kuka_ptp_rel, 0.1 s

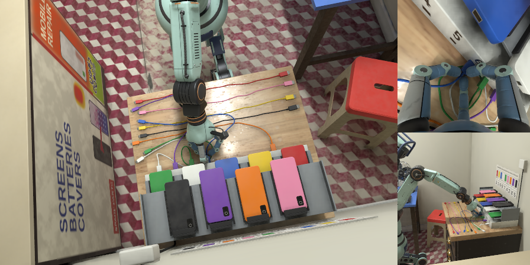R joints 8 15 95 25 22 42, 646 -52 18, 60 5 -79, 29 -94 16, 13, tips 0 -15 132, 12 7 132, -12 7 132. Torso joints 60. Base. Camera 867 -41 1054, -28 -2 -96, 17 98 -7

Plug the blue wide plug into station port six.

GRIP(16.9)
SET_thumb({thumb_x 0.0, thumb_y 1.9, thumb_z -0.5})
SET_index({index_x 1.4, index_y 0.1, index_z 0.3})
